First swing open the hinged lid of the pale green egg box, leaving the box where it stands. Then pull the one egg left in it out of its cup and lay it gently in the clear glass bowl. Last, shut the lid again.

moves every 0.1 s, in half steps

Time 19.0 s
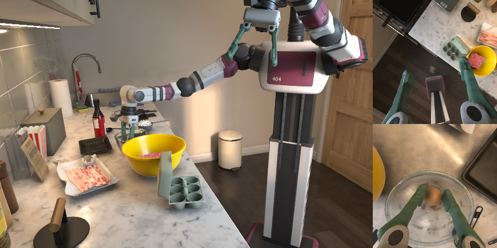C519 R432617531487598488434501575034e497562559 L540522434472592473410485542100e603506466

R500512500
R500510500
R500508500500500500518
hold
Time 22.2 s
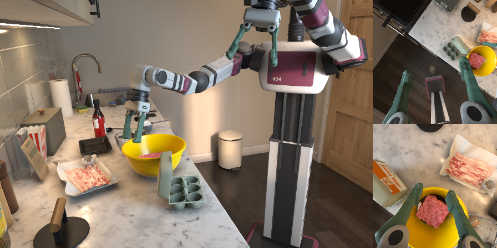C519 R451587467477593473432504573052e509550521 L541522434472592473410485542100e603506466

R546492399489498515500
R544496407491498516500
R539500419491498516500
R527504444494498513500
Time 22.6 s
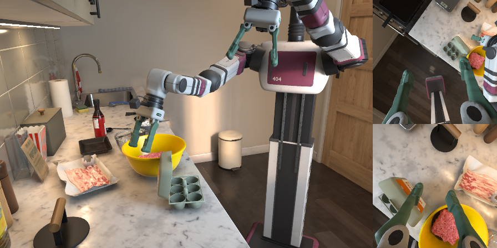C519 R461587447467588467431501572052e519548510 L541522433472592473410485542100e603506466

R515508468496498510500
R506506487
hold
hold
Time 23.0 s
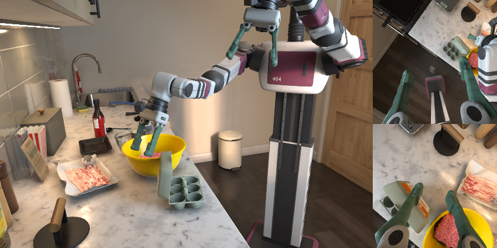C519 R462588444464587466430500572052e522548508 L541522434472592473410485542100e603506466

hold
R501512501
R507526501
R514536502
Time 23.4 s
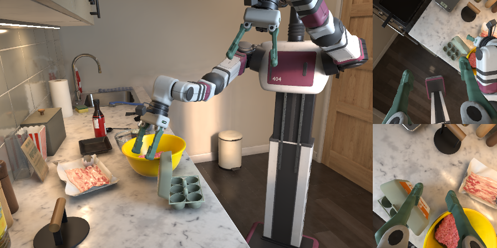C519 R463592445464587466430500572052e523550509 L541522434472592473410485542100e603506466

R523534502
R533520503
R543502504
R555494504
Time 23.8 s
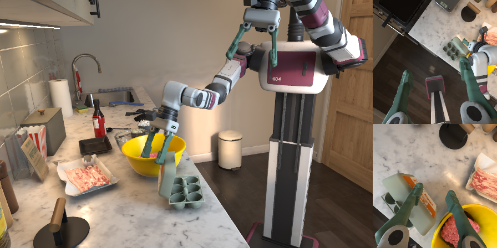C519 R471595445464587465430500572052e526560512 L540522433472592473410485542100e603506466

R565496505
R570508504
R567520504499500499500
R562532503
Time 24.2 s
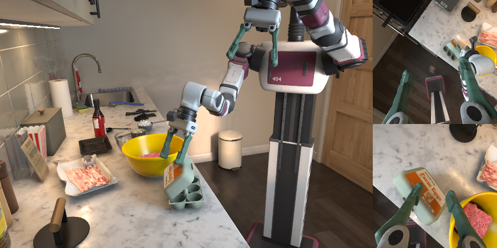C519 R484597446464586465430500572052e534571514 L541522434472592473410485542100e603506466

R557540503
R543542504
R530540503
R518532501
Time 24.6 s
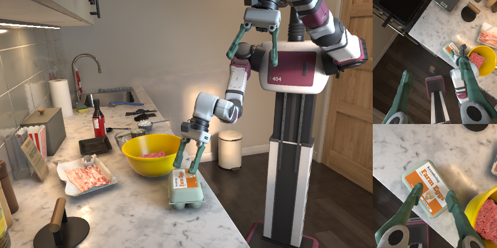C519 R494605447464586465430500572052e542578516 L541522434472592473410485542100e603506466

R510522501
R504514501
hold
R500502500
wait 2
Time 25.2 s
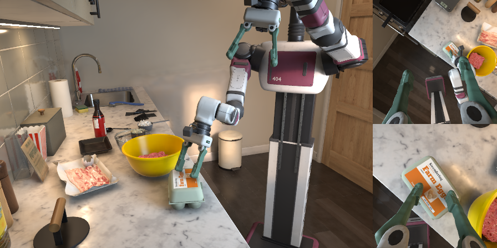C519 R495609447464586465430500571052e544579517 L541522434472592473410485542100e603506466

hold
R501492501500500500540
R501480501500500500540
R506456505500500500540
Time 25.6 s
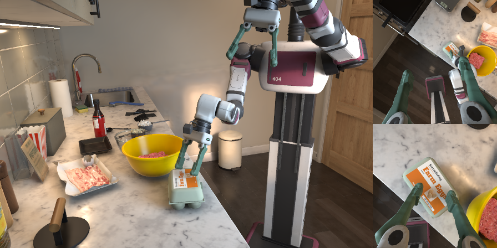C519 R495606447464587465430500572053e544579516 L540522433472592473410485542100e603506466

R510434512500500500540
R516418515500500500540
R519410517501500501537
R519412517
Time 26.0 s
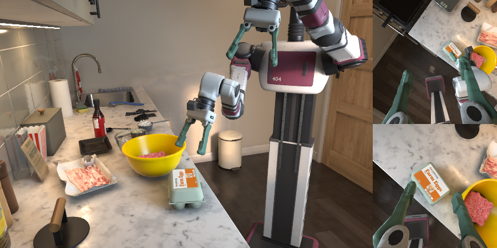C519 R499588451464586465430500571085e543576514 L541522434472592473410485542100e603506466

R518422516
R510444512
R506464508
R503482503
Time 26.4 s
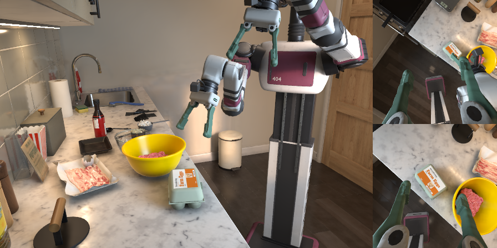C519 R501577453464586465430500571100e542572511 L541522434472592473410485542100e603506466

hold
hold
hold
hold
